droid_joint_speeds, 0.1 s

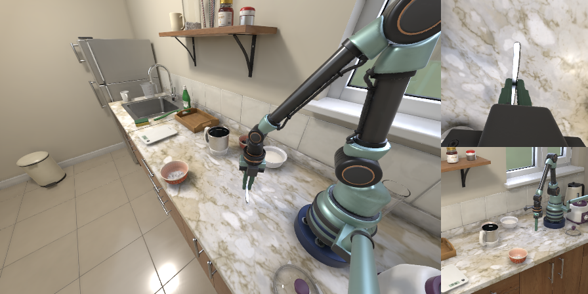R joints -19 5 143 30 -115, 261 90 76, 4 1 -100, 72 69 3, 8. Camera 47 403 523, 62 -52 -58, -65 -76 0

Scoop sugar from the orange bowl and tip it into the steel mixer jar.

[-0.33, 0.15, -0.42, -0.35, 1.43, 1.00]
